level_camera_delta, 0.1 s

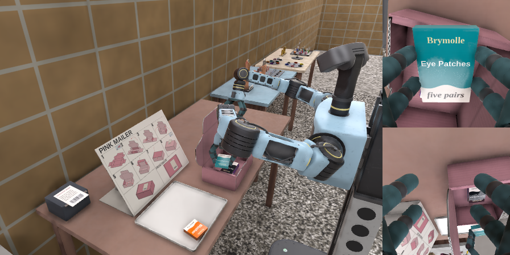R 213 606 1309, -19 92 -35, 81 -6 -59, 53, tips 19 -35 131, 19 35 131, -19 34 131, -19 -35 131. L 128 663 980, -1 100 -2, -96 -1 26, 53, tips 19 34 131, 19 -35 131, -19 -35 131, -19 34 131. Base. Camera 789, -1 46 89, 100 2 0

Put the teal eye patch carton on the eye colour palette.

R500500500500500500501t500500500i500500500m500500500r500500500 L535515566501522499485t500492499i500513498m500513498r500487498 B500500500
